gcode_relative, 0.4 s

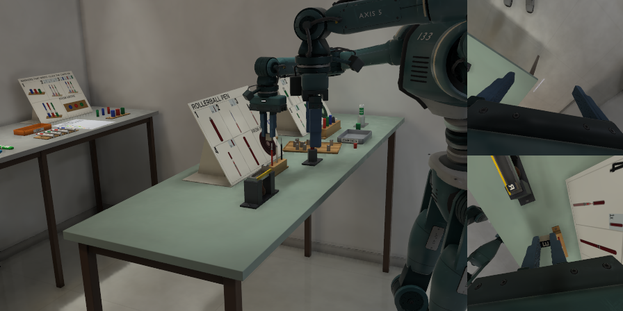R 519 -198 167, 0 0 -100, 86 -50 -1, 19. L 419 407 306, 0 0 -100, 0 100 0, 110. Base. Camera 487 1412 543, 9 -96 -27, -100 -8 -4

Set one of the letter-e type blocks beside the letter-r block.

T1 G91 G1 X13.1 Y88.9 Z-21.3 A0.2 B0.3 C4.2 S0.0
